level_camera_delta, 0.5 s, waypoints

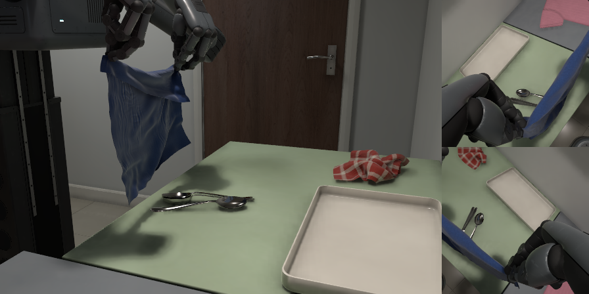R -160 22 651, -34 93 14, 92 36 -16, 0, tips 15 44 124, 24 48 124, 6 51 125, -14 43 57. L -83 56 865, -34 93 14, -71 -35 60, 0, tips 13 -41 124, 24 -48 124, 6 -49 124, -14 -43 56. Base. Camera 333, 0 26 97, 100 0 0

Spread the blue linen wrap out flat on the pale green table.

R511504549t508539478i498481491m500481488r500500500 L513505548500500500500t510461479i498520490m500516490r500501501 B500500500
